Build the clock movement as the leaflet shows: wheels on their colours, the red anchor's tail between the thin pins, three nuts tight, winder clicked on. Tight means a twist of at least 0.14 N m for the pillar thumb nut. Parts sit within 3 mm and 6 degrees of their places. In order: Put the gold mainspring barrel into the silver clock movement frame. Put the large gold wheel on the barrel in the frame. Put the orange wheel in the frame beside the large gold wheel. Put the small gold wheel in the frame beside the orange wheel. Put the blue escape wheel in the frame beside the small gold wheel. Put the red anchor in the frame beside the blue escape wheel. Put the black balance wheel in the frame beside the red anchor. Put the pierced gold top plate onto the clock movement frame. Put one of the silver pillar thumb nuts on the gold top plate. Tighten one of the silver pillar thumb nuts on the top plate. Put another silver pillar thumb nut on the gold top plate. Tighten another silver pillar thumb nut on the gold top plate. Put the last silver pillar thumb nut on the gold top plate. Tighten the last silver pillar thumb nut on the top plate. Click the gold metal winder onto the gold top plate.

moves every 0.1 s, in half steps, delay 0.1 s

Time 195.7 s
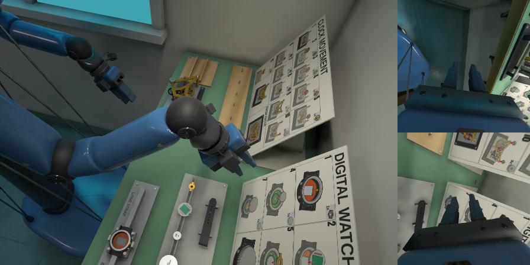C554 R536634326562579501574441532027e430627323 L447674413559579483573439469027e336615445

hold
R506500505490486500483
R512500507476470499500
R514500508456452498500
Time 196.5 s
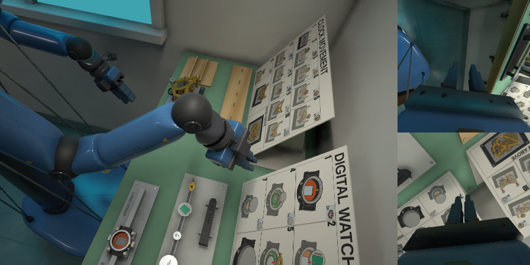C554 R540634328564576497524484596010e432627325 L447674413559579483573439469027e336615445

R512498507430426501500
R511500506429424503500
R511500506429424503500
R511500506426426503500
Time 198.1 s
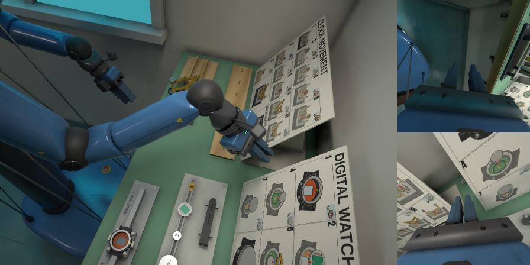C554 R552635333571568482467510406010e436624330 L447674413559579483573439469027e336615445

R554536499468470505500
R556542493485488503500
R546538490
R530528491
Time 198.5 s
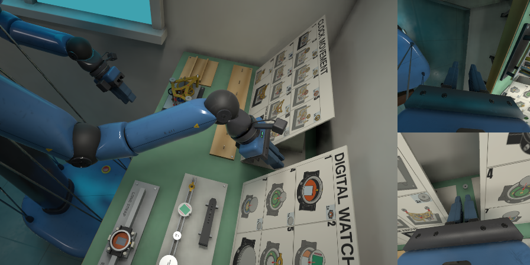C554 R563643332571568481475499403010e443621330 L447674413559579483573439469027e336615445

R515518494501500498500
R508506496
R504502498
hold
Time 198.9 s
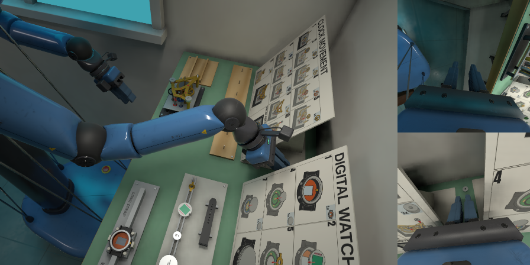C554 R564645331572567482475500403010e445620330 L447674413559579483573439469027e336615445

hold
hold
R498498496500500500540
R498498493500500500540
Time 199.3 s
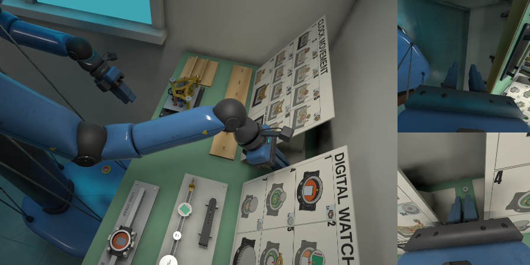C554 R564645331572567482475500403010e445620330 L447674413559579483573439469027e336615445

R498500496500500500540
R498500499501500498540
R500498500501500498540
R500500500500500500540
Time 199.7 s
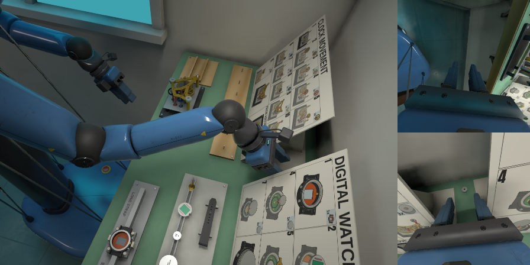C554 R564645330572567482475500403051e444620329 L447674413559579483573439469027e336615445

R500498500500500500540
hold
hold
R500500500
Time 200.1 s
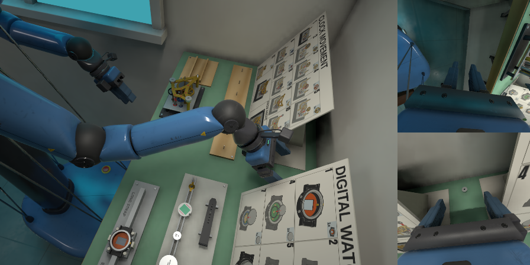C554 R564645330572567482475500403091e444620329 L447674413559579483573439469027e336615445

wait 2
R504502498501500506460
R510504497501500511460
R512504497503500515460
R510506497505500517500
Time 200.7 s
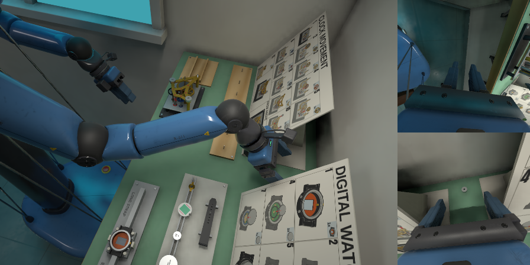C554 R566646330567572483475500403085e448617329 L447674413559579483573439469027e336615445

R507504498504500511460
R504502498502500507460
R501500498502500504472
R501498498
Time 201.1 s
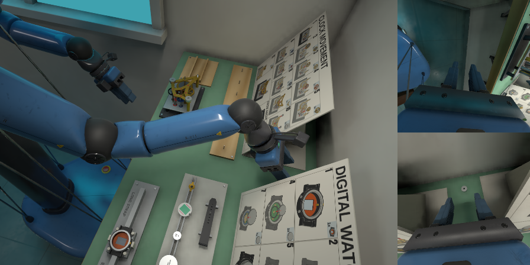C554 R567646330563576484475500403035e452614329 L447674413559579483573439469027e336615445

hold
R502500501
hold
hold
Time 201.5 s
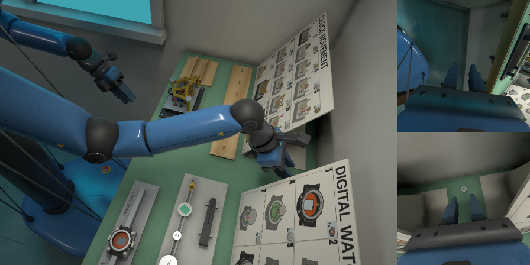C554 R567646330562577485475501403029e452614329 L447674413559579483573439469027e336615445

hold
R510508497
R521518493
R533526490
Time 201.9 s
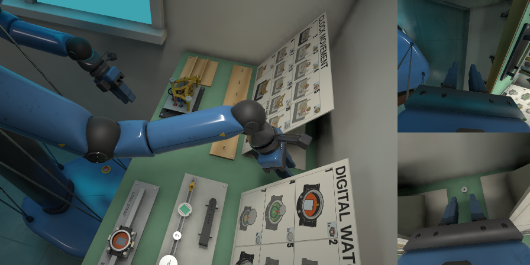C554 R570648329562577485475501403029e454613329 L447674413559579483573439469027e336615445

R540534488497500500500
R536534490
R529532492
R526530493
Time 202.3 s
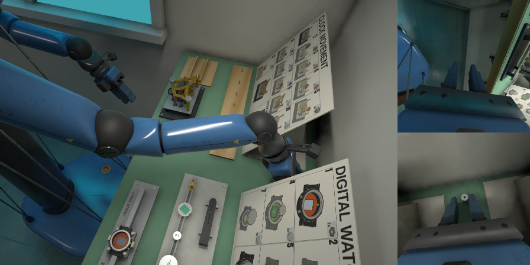C554 R578656327562577484475499403029e462606329 L447674413559579483573439469027e336615445

R523526493
R517520495
R510514497
R506506499
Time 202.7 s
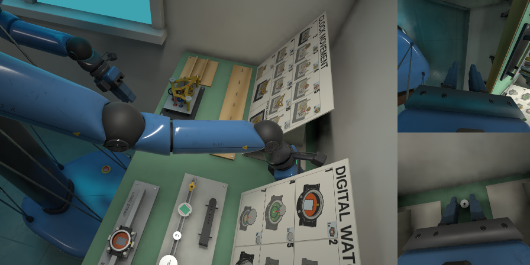C554 R582661326562577484475499403029e467600328 L447674413559579483573439469027e336615445

hold
hold
R500500500500500500471
hold
hold
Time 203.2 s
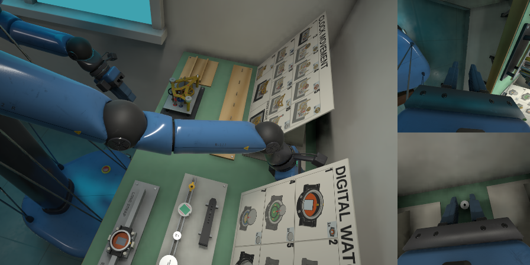C554 R582661326562577484475499403029e467599328 L447674413559579483573439469027e336615445

hold
hold
hold
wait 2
R493482502
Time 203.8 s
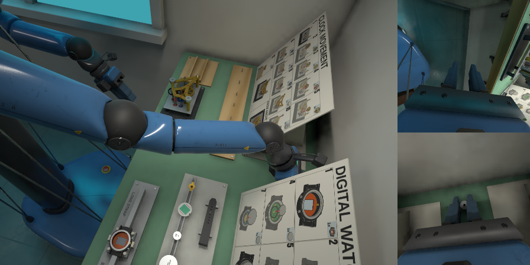C554 R582661326562577484475499403018e467599328 L447674413559579483573439469027e336615445

R483464505
R465448508
R449434513
R436426516
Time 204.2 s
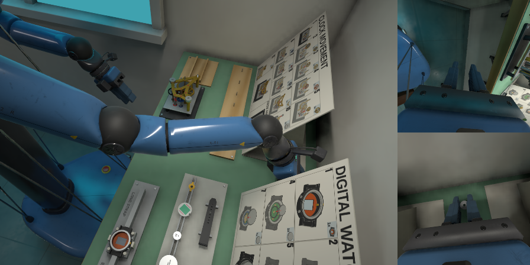C554 R576652327562576484476500403018e459609329 L447674413559579483573439469027e336615445

R434420516
R436420516
R441426517
R453446511
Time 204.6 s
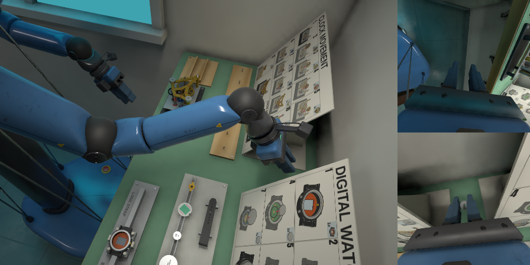C554 R561633331563576484476500403018e450616330 L447674413559579483573439469027e336615445

R469464506
R486482504
hold
hold
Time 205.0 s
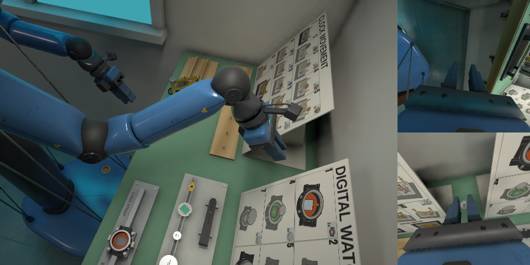C554 R556628332562577484475499403018e448617331 L447674413559579483573439469027e336615445

hold
hold
R498498499
R498496499 L498498499
R500490500e500492500 L500492500e500492500
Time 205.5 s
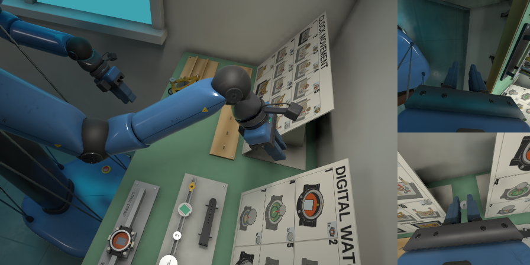C554 R556628332562577484475499403018e448617330 L447674413559579483573439469027e336615446

R500480500e500478500 L500480500e500478497
R500468500e500466500 L500466500e498466499
R500458500e502460501 L498456499e498460499
R500446500e504456501 L500448500e497458500
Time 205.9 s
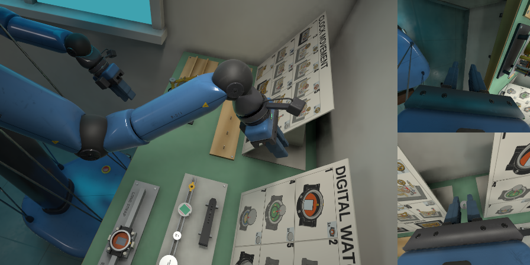C554 R557621332562577484475499403018e449610331 L447667413559579483573439469027e336609446

R500448500e503456500 L500450500e498458499
R500456500e500458500 L500456500e500458500
R500462500e498460499 L500460500e500458500
R500460500e500460500 L500460500e500458500
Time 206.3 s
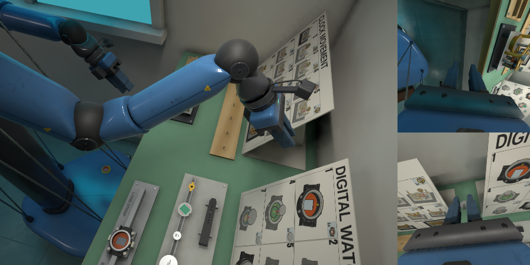C554 R557611332562576484475499403018e449601331 L447657413559579483573439469027e336599446

R498458499e500460500 L500458500e500458500
R498458499e500460500 L500458500e500460500
R499460502e500460500 L500460500e500460500
R499458502e500460500 L500458500e500460500
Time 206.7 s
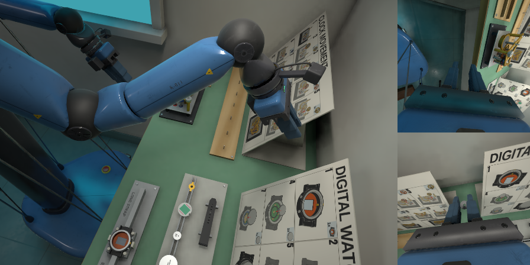C554 R556603332562577484475499403018e449592331 L447649413559579483573439469027e336590446

R500460500e500460500 L500460500e500460500
R500460500e500460500 L500460500e500460500
R500462500e500460500 L500462500e500460500
R500462500e498460499 L500462500e500460500
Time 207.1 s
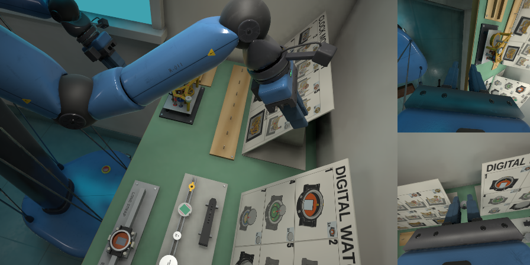C554 R557593332562577484475499403018e449583331 L447639413559579483573439469027e336581446

R498468499e496462499 L500468500e500460500
R498480499e496472499 L500480500e500468500
R500492500 L498492499
hold
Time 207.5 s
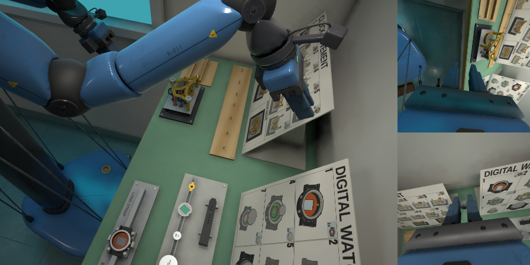C554 R556588332562577484475499403018e448577330 L447634413559579483573439469027e336575446

hold
hold
hold
R489502517
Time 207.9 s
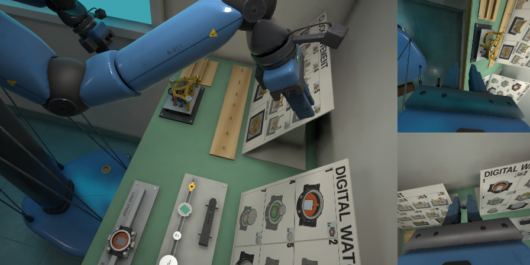C554 R556588332562577484475499403018e448577331 L447634413559579483573439469027e336575446

R479506537
R463510563502496501500
R452516584500490503500
R447518593500486503500
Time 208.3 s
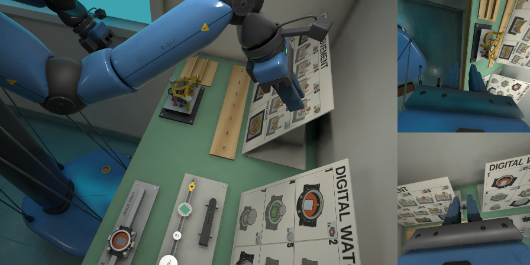C554 R551590343562577486478500403018e443580335 L447634413559579483573439469027e336575446

R446520598500482503500
R446518598500480503500
R446518598502480504500
R446520595502480504500
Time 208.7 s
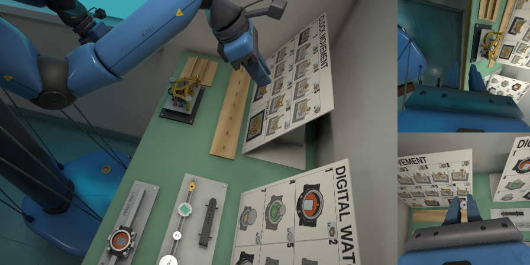C554 R537595367562578495493499400018e435584340 L446634413559579483573439469027e336575446

R446520595502480501500
R446518598502480501500
R446516598502480501500
R446518598500480500500
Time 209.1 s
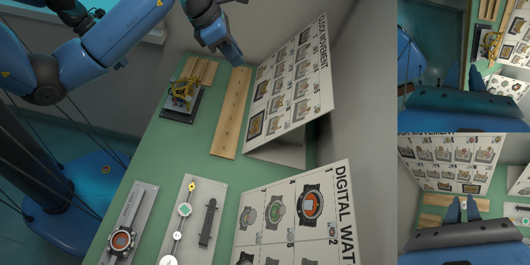C554 R527599385561579504506500400018e429585344 L447634413559579483573439469027e336575446

R446520598501480498500
R446526595501480498500
R449536590501478498500
R460558573501476498500
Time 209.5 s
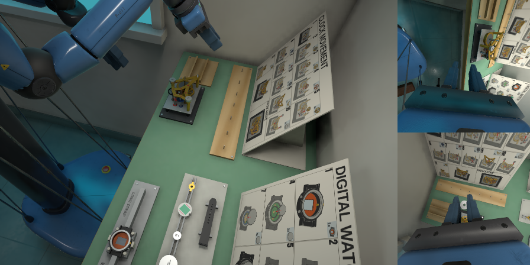C554 R513605409561578514523500403018e423586348 L446634413559579483573439469027e336575446

R471582553502476497500
R484596530502480497500
R494600511502484497500
R499588502501490498500
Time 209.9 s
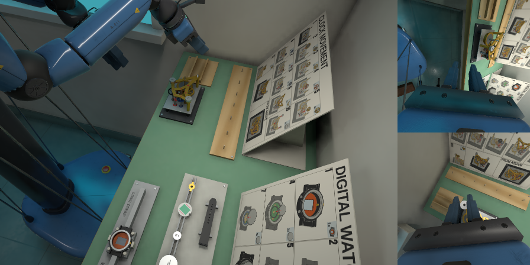C554 R509622417560577523536500407018e419588346 L446634413559579483573439469027e336575446

R501570498501494498500
R501546498
R500528497
R498514499
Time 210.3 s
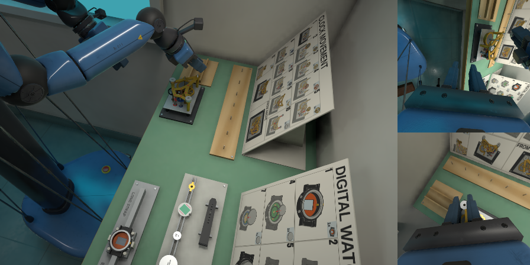C554 R509637417559576526540500408018e418588345 L447634413559579483573439469027e336575446

R500506500
hold
R501500498
hold
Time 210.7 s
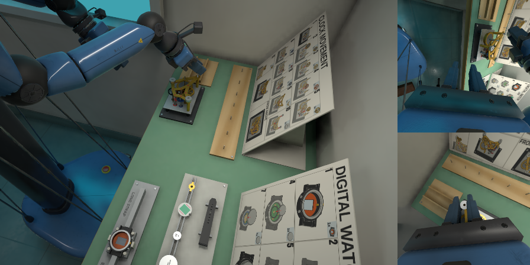C554 R509638417559576526540500408018e418588345 L446634413559579483573439469027e336575446

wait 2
R498504499
R498510499
R498512499
R500510500
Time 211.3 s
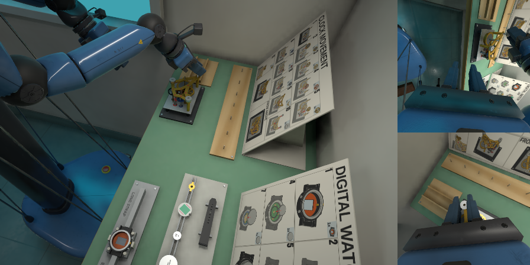C554 R509639417559576526540500408018e418589345 L446634413559579483573439469027e336575446

R498510499
R500514500 L502500501
hold
hold
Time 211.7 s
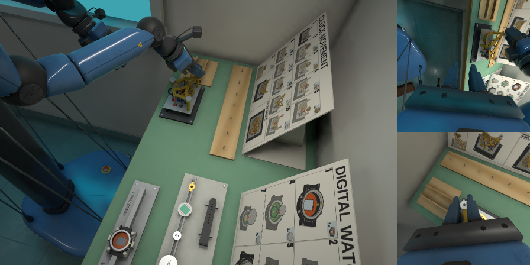C554 R509641416559576526540500408018e418588345 L446634413559579483573439469027e336575446

hold
R502502501500500500510
R502502501500500500509
hold
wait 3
